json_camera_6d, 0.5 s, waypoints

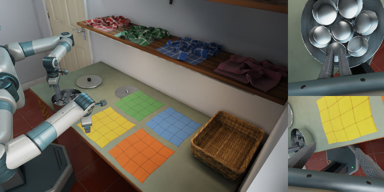R -303 124 1026, -23 36 90, 22 92 -32, 116. L -589 4 1356, -4 81 58, 17 58 -80, 12. Base. Camera 1647, 4 -81 -58
{"right": {"position": [-0.303, 0.124, 1.026], "rotation": [0.948, -0.126, 0.293, 0.220, 0.923, -0.316], "gripper": 0.116}, "left": {"position": [-0.589, 0.004, 1.356], "rotation": [0.985, -0.068, 0.157, 0.167, 0.576, -0.800], "gripper": 0.012}, "base": [0.000, 0.000, 0.000]}

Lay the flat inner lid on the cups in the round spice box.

{"right": {"position": [-0.264, 0.083, 1.120], "rotation": [0.975, -0.042, 0.220, 0.149, 0.854, -0.498], "gripper": 0.107}, "left": {"position": [-0.577, -0.051, 1.365], "rotation": [0.985, -0.070, 0.155, 0.167, 0.574, -0.801], "gripper": 0.012}, "base": [0.000, 0.000, 0.000]}
